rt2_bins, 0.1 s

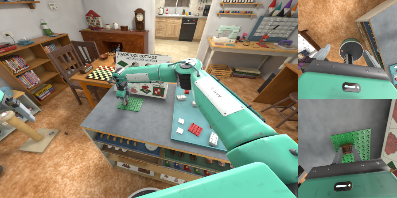R 697 26 31, 0 1 -100, 90 -43 0, 31. L 416 379 264, -1 0 -100, 39 -92 0, 110. Base. Camera 136 -16 561, 71 -16 -68, -22 -98 0

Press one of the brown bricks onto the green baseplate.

0 128 129 126 128 129 128 255 128 128 128 128 128 128 0 128 128 128
